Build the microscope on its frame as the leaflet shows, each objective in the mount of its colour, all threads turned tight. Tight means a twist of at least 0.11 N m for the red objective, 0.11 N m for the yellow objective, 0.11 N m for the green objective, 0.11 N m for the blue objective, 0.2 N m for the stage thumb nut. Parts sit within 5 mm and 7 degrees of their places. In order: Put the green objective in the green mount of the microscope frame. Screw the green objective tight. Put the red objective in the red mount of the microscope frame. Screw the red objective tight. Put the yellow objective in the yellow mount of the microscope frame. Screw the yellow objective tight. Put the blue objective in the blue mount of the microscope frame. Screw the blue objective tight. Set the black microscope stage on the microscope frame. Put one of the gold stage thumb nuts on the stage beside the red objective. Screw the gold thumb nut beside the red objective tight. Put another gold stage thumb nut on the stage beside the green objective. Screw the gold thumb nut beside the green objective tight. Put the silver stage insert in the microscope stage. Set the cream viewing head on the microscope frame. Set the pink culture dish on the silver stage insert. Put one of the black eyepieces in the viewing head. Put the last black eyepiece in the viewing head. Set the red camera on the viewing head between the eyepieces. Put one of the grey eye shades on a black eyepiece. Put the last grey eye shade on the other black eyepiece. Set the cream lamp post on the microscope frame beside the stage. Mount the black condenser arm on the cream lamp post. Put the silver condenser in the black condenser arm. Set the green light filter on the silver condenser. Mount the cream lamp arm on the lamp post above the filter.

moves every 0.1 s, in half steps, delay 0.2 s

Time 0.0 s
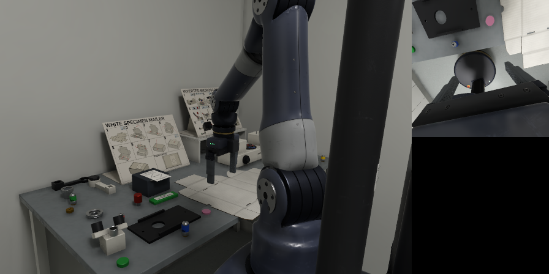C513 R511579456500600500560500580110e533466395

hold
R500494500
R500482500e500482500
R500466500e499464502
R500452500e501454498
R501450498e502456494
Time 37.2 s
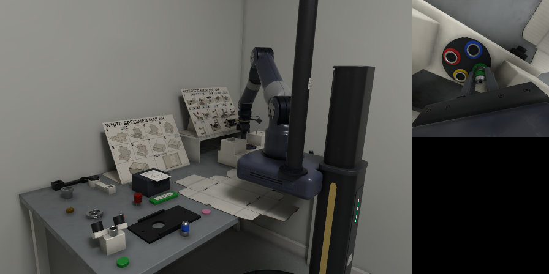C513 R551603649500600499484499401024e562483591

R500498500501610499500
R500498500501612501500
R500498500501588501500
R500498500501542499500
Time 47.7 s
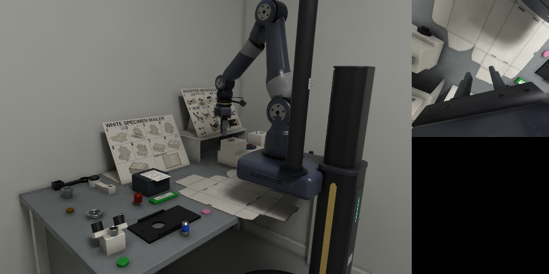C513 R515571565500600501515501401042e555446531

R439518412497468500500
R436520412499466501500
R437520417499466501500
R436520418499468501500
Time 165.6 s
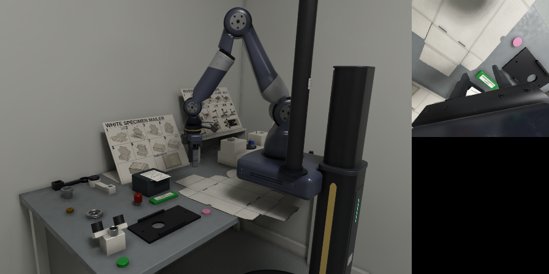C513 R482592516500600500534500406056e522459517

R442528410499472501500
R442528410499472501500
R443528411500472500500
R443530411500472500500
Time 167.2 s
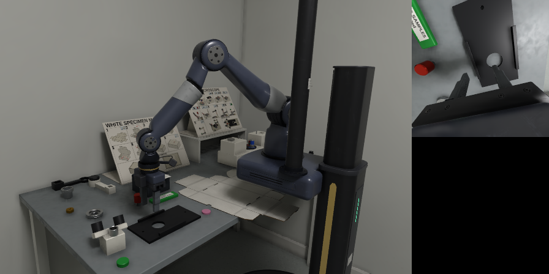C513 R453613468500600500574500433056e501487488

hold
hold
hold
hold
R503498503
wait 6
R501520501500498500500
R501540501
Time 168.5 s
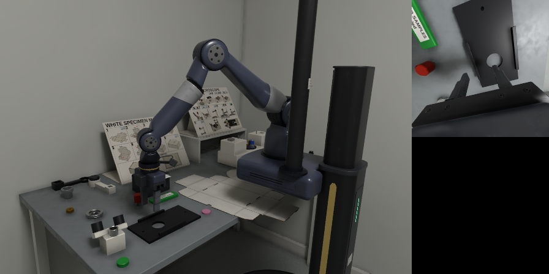C513 R453613468500600500574500433056e501487488

R501546501
R500538500
R501534501
R503526500
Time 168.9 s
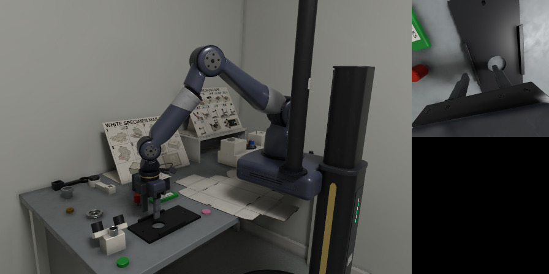C513 R453622469500600500575500433056e498493487

R503514500
hold
hold
R501498501500500500460
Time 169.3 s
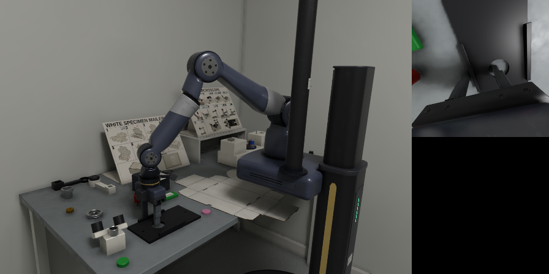C513 R453625469500600500575500433056e496496487

R501498501500500500460
R501498501500500500460
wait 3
R500498500500500500460
R500498500500500500462
hold
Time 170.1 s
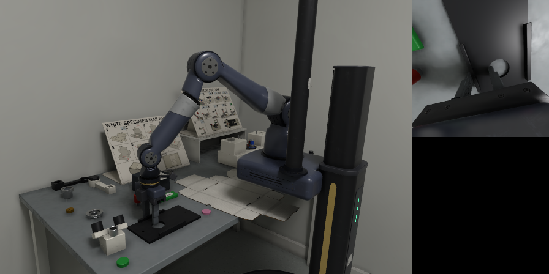C513 R453625469500600500575500433037e496496487

hold
R503472503500494500500
R505446509500488500500
R516426526500476500500
R528420545499468499500
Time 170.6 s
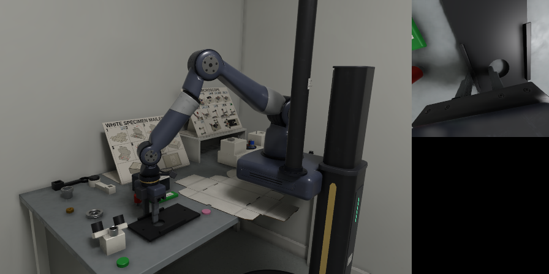C513 R453620469500600500577501437037e498492488

R537426561500464497500
R541438568500464497500
R543448574500462497500
R545456578501464499500
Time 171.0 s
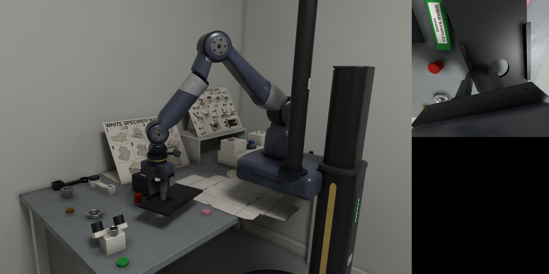C513 R460605481499600500591500460037e506476496

R547460581501464499500
R549462583500462497500
R549464583500462497500
R549466583501464499500
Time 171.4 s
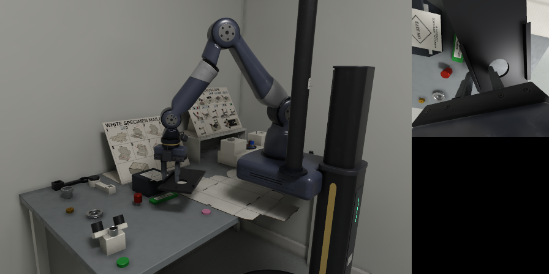C513 R469597498499600500599501487037e514466507

R549470583501464499500
R549470586501462499500
R549472586501462499500
R549474586503464497500
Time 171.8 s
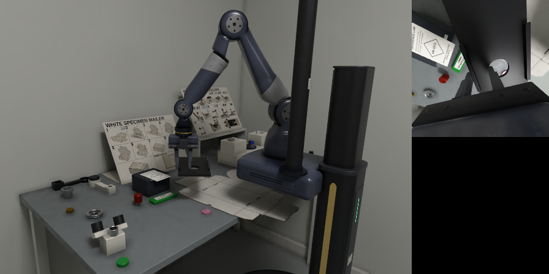C513 R479591517499600499599501516037e523459517

R549476586503464497500
R547476584501464499500
R549478586501462499500
R550478587501462499500
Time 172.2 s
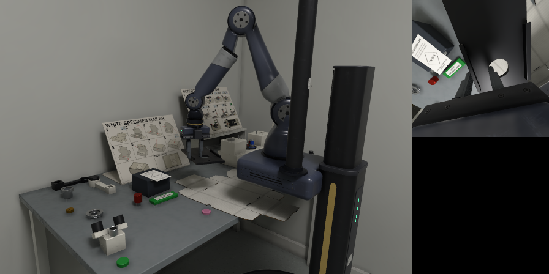C513 R489586535499600499590501543037e531454526

R549480586501464499500
R550480587503464497500
R549482586504464499500
R549482588503462500500
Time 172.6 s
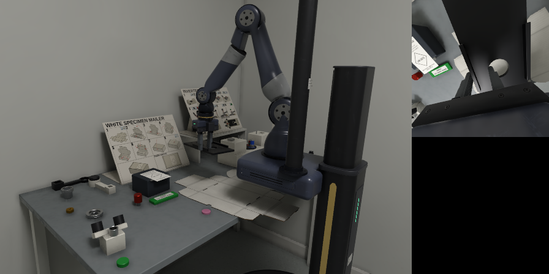C513 R499582553500600499575501566037e540451534

R549482588501462499500
R549482588501464499500
R549484588504464499500
R550484590504462499500
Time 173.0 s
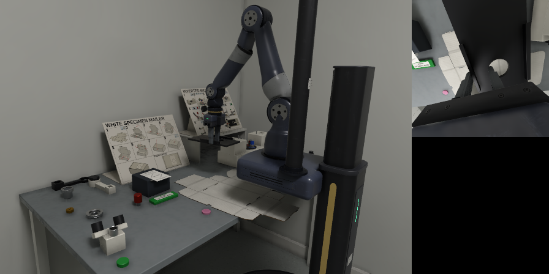C513 R509579572500600498553501585037e546451541

R550486590503462500500
R547486590503464500500
R547486590503462500500
R549486588503462500500
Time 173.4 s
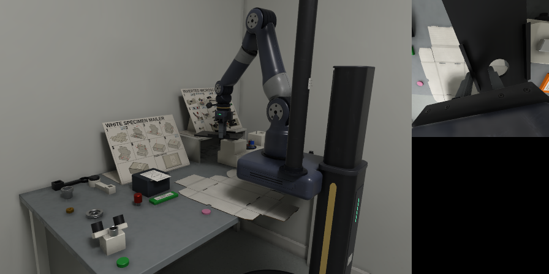C513 R520577591500600499527501596037e551452548

R550488590503462500500
R549490586503464500500
R547490587503464500500
R547490587503464500500
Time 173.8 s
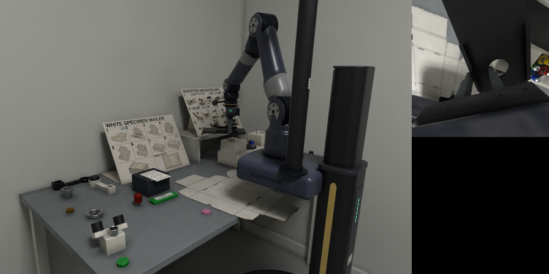C513 R530575610500600499498501600037e555455557

R549490586503462500500
R550492587503462500500
R549492586501462501500
R547494584501464501500
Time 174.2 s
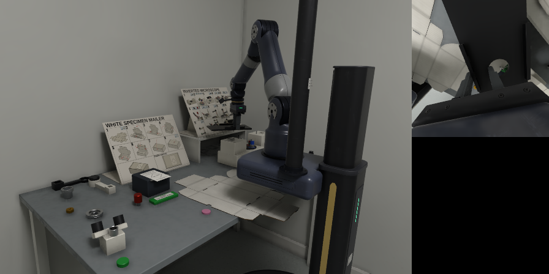C513 R541574629500600499470501595037e559460567

R547496584503464500500
R549498586503464500500
R549500586501462501500
R547502581501464501500
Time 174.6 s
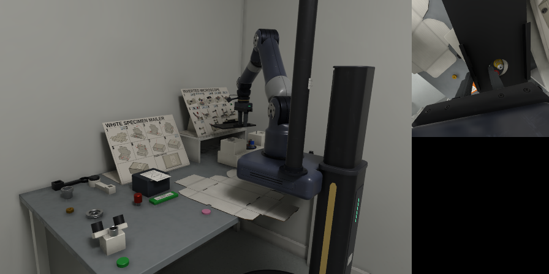C513 R551574648501600499445501583037e563468578

R541508571501470501500
R533512559501478501500
R520512533503488503500
R508508512
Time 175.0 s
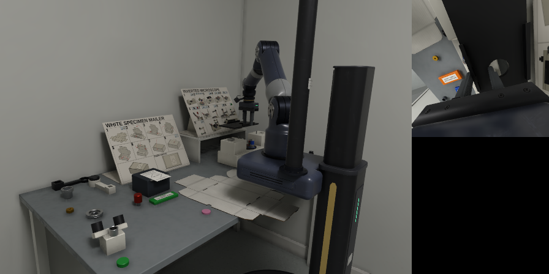C513 R560576664501600499427501568037e567479589

R501500501
hold
hold
hold
